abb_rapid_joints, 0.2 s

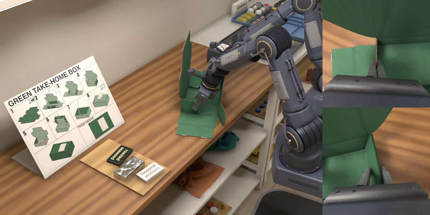R joints -26 30 -20 107 -23 19 17, 544 -137 48, 50 11 -86, 15 -99 -4, 32. L joints -36 35 -18 103 -34 36 53, 516 90 42, 38 6 -92, 14 -99 -1, 3. Torso joints 392. Base. Camera -59 1496 1065, 38 -73 -56, -89 -46 -1
T_ROB_R: MoveAbsJ [-25.8,29.5,-19.5,106.8,-22.7,18.7,17.4], vmax, fine, tool0;
T_ROB_R: g_MoveTo 31.8;
T_ROB_L: MoveAbsJ [-35.9,35.0,-17.8,102.7,-34.5,35.5,53.0], vmax, fine, tool0;
T_ROB_L: g_MoveTo 3.3;
Set_torso [392.1];
Set_base [0.0,0.0,0.0];

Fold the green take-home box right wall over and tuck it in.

T_ROB_R: MoveAbsJ [-28.9,32.5,-23.9,106.8,-24.6,17.3,20.7], vmax, fine, tool0;
T_ROB_R: g_MoveTo 21.8;
T_ROB_L: MoveAbsJ [-35.5,34.5,-16.8,102.7,-34.0,35.3,51.6], vmax, fine, tool0;
T_ROB_L: g_MoveTo 0.0;
Set_torso [390.8];
